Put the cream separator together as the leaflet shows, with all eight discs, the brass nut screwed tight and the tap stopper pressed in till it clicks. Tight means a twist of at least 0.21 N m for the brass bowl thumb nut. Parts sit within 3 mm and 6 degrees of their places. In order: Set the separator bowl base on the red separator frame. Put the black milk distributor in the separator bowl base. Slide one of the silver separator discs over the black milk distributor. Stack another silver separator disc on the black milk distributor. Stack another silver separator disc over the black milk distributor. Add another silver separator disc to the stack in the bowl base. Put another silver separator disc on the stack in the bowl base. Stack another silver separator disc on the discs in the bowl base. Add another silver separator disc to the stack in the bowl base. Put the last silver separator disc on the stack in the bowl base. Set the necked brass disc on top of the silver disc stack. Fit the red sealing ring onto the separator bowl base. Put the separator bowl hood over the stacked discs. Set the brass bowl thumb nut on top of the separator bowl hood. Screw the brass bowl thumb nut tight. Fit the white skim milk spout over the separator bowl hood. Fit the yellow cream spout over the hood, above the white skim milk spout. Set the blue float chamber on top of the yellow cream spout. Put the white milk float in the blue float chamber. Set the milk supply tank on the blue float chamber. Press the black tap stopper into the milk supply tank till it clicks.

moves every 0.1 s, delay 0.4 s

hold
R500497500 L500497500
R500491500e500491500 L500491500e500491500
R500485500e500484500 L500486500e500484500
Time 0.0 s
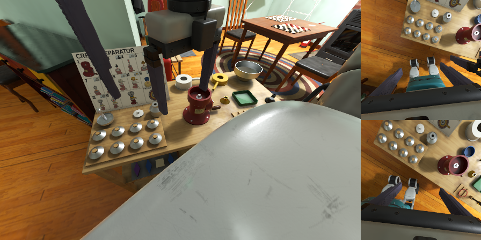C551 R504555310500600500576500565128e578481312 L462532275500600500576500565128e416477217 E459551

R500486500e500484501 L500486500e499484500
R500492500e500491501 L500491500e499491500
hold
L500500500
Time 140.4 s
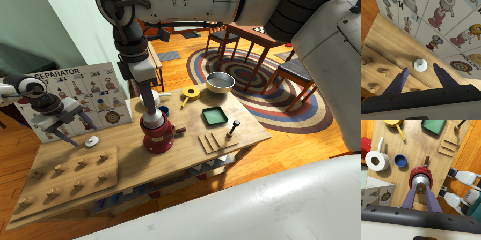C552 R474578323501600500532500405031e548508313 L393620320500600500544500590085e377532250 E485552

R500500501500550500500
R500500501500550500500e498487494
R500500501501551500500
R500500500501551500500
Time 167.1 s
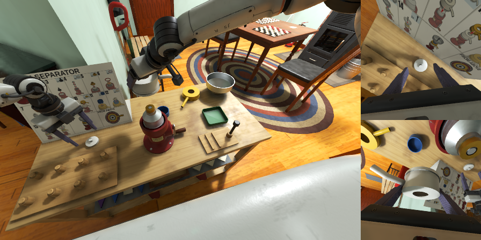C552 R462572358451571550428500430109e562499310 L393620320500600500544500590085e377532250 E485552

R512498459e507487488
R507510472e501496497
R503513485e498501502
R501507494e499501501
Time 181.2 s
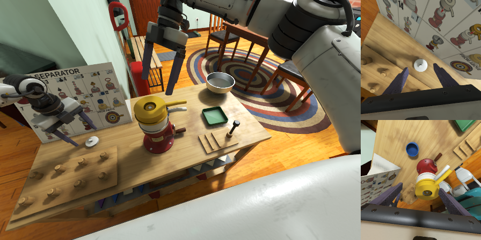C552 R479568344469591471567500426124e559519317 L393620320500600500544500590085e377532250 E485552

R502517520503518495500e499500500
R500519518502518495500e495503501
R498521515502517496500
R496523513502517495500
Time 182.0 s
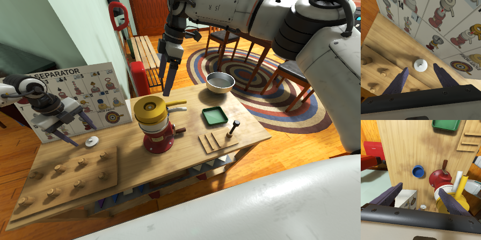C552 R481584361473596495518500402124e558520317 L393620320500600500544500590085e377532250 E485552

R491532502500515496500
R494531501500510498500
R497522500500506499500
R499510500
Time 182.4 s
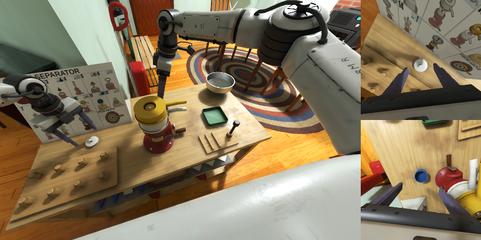C552 R478595364479598501494500400124e553522318 L393620320500600500544500590085e377532250 E485552

hold
hold
R499513500500499500468
R499528500
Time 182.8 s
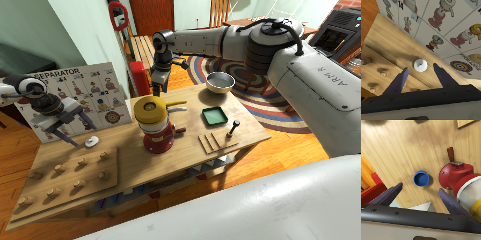C552 R476606364483599503480500402124e547528318 L393620320500600500544500590085e377532250 E485552

R500539500500500500500
R500542500
R500538500
R500528500
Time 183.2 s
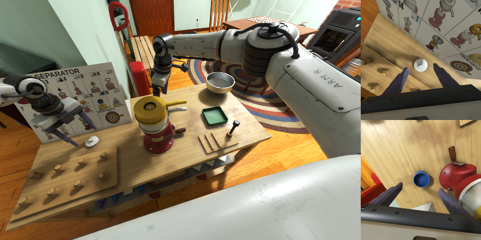C552 R475612364483599503481500402124e546531318 L393620320500600500544500590085e377532250 E485552

R500514500
R500504500
hold
hold
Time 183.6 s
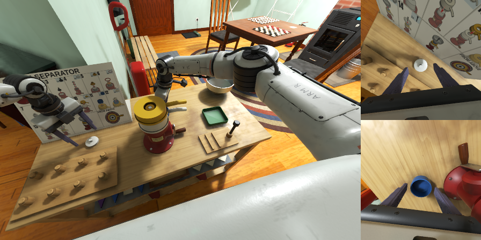C552 R475627364483599503480499402092e544539317 L393620320500600500544500590085e377532250 E485552

R500500500500500500474
hold
R500500500
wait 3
R500500500500500500492
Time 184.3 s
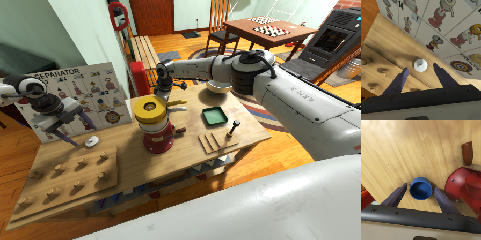C552 R475629364483599503480500402092e543541317 L393620320500600500544500590085e377532250 E485552

hold
R500493500
R500480500500499500500
R500467499500495500500
R500457498500490500500e504475501
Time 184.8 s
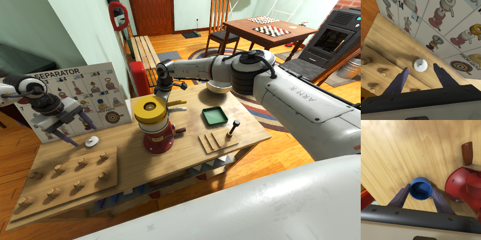C552 R475629364483599503480500402071e543541317 L393620320500600500544500590085e377532250 E485552

R500453497500486500500e503473500
R500454496500483500500
R500458494499481500500
R500461493499481499500
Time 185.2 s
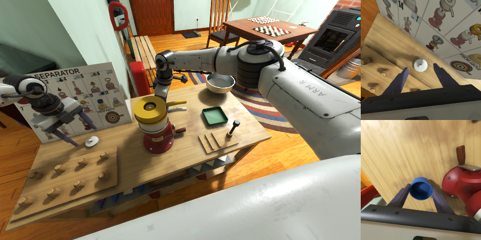C552 R475619364483598502486500401071e545536318 L393620320500600500544500590085e377532250 E485552

R499463492500481499500
R499465491500481500500
R500467490500482500500
R500468489500482500500
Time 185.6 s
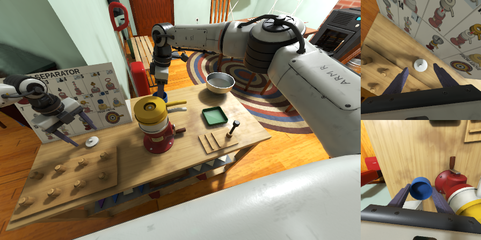C552 R475599362483598498513500401071e546526317 L393621320500600500544500590085e377532250 E485552

R499468486500481500500
R499469484500481500500
R499471481500481499500
R499473477499481499500
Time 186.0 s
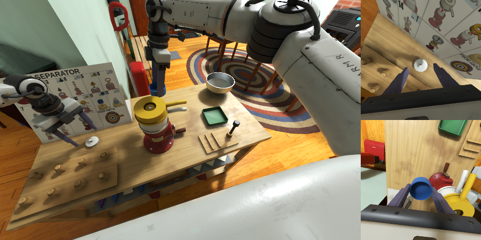C552 R475583357484599493540500409071e545520316 L393621320500600500544500590085e377532250 E485552

R499476472499482500500
R499479466500482500500
R500486461500482500500
R499497456499482500500e511491498
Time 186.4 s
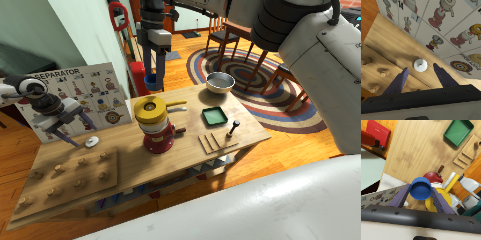C552 R475570350487599489566500424071e544514314 L393621320500600500544500590085e377532250 E485552

R499507460499486500500e508497500
R499515472499492499500e506504502
R499515485499497500500
R500509494499499500500
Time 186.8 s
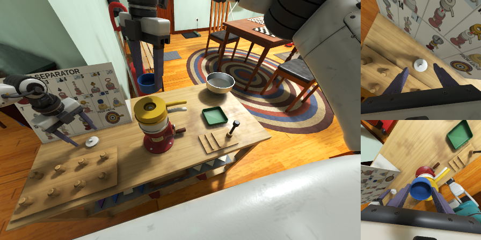C552 R474562331491599486586501449071e549507313 L393621320500600500544500590085e377532250 E485552

hold
hold
hold
R500505500 L502510499500500500460
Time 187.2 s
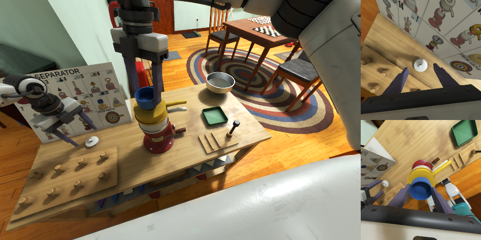C552 R474568323493599485590500456071e551508314 L393620320500600500544500590085e377532250 E485552

R500510501 L503520498500500500460
R500512501 L501523498500500500460
R500510500 L500519499
L500511499500501500460
R500501500 L500504500500500500477
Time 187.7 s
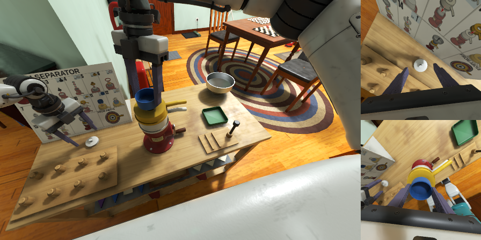C552 R474569323493599485590500456071e551509314 L393622320500600500544500590085e377532250 E485552

hold
L500500500500500500500
hold
hold
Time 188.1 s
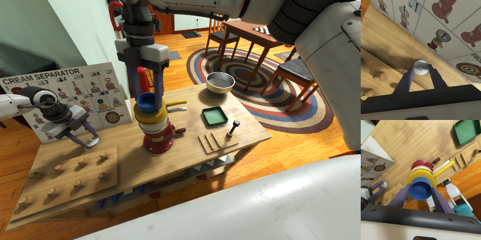C552 R474573323493599485590500456071e551511315 L394630319500600500545500589045e378536251 E485552

hold
R500500500500500500514 L500499500500500500470
hold
L500500500
hold
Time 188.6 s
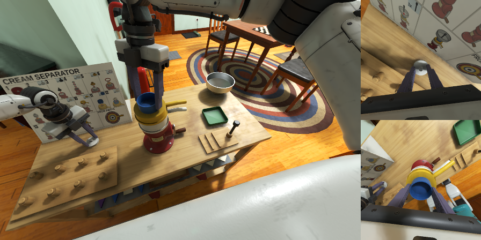C552 R474573323493599485590500456071e551511315 L394630320500600500544500590038e378536251 E485552

R500494500 L500494500
R500482500 L501482500
R503475502 L506469501500500500490
R508478507 L513458501e500478497
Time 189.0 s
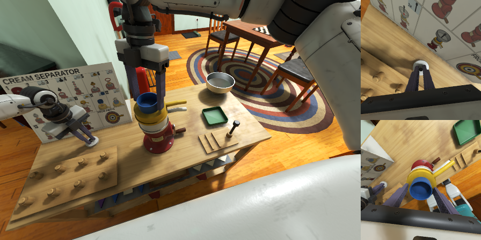C552 R474573323493599485590500456085e551511315 L394630320500600500544500590013e378536251 E485552

R515486516499503500500 L520454501
R523495525498509501500 L526454501
R528502529498514501500 L531456501
R528505529498517501500 L534457501
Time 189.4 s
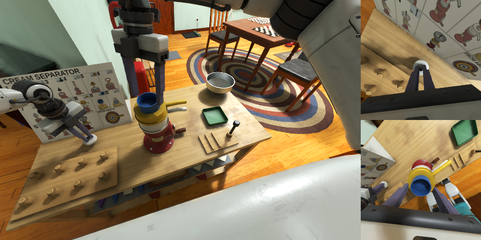C552 R474566324493599485590500456085e551508314 L395623320500600500544500590013e377533250 E485552

R525505526498518502500e524503501 L536459502
R523505525498518502500 L538461502
R521505523498518502500 L539463501
R520506522498518502500 L540464502e518479513
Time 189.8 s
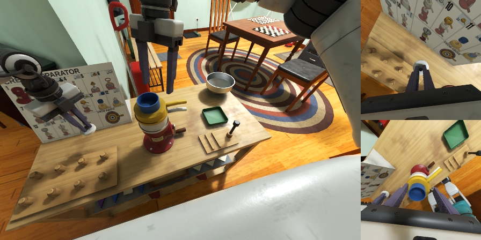C552 R484563333490598483583500445085e558509314 L406602320500600500544500590013e379523251 E485552

R519506522498517503500 L541465502e521478514
R519506521498517503500 L542465502
R518506520499518503500 L543467502
R517506520499518503500 L544469503
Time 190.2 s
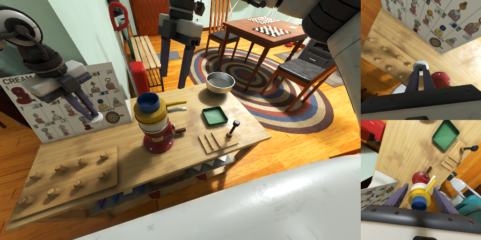C552 R495565345481597484562499422085e571512314 L425582321499600500545500590013e387512258 E485552

R517505520499518503500 L546472502
R517506520500518503500 L547474502
R516506519500518503500 L548479503e535485513
R516506519500518503500 L548487502
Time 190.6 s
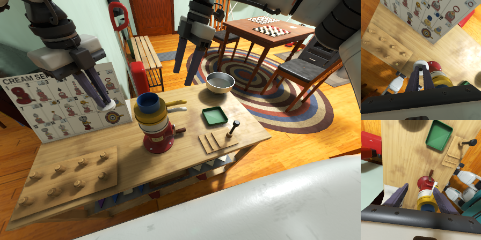C552 R503568355472595488539500408085e579514314 L444567322499600500544500590013e398504265 E485552

R516506519500518503500 L539499502
R516506519500517503500 L524512502
R516506519500517503500 L511515501
R516506519501518503500 L504508500
